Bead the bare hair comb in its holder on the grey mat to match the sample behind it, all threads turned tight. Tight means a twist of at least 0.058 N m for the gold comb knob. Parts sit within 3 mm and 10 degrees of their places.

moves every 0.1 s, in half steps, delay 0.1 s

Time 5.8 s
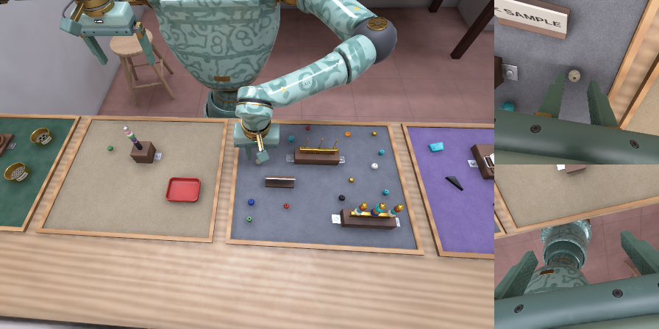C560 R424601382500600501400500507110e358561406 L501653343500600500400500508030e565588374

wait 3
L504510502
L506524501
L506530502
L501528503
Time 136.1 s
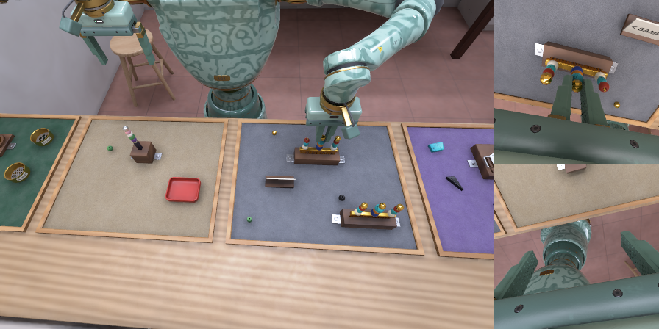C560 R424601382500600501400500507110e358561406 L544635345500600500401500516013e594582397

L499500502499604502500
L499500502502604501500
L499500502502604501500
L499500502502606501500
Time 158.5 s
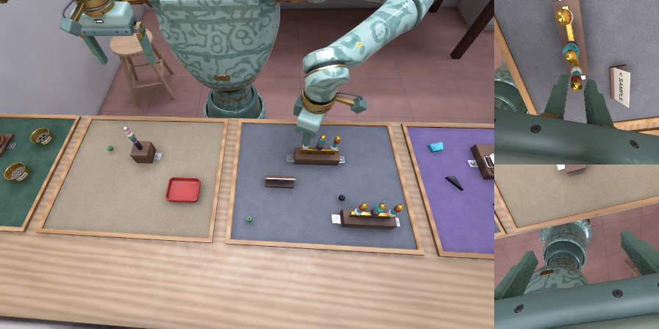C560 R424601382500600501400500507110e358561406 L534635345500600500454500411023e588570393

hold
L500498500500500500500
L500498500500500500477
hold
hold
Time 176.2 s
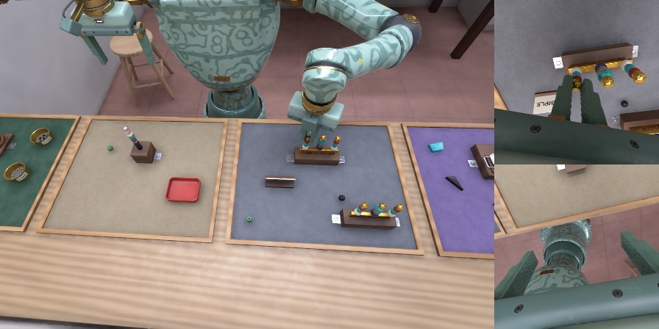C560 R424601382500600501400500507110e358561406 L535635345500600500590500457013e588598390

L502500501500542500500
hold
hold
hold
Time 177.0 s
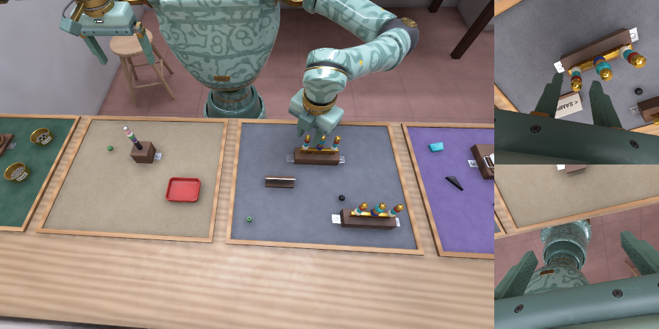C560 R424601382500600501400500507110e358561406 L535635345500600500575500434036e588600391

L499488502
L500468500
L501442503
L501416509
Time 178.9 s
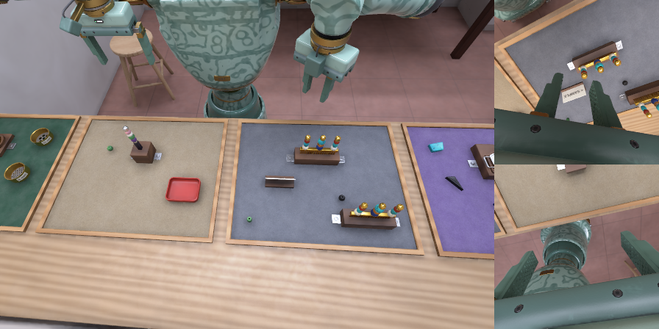C560 R424601382500600501400500507110e358561406 L535607356500600500575500434036e592576395

done
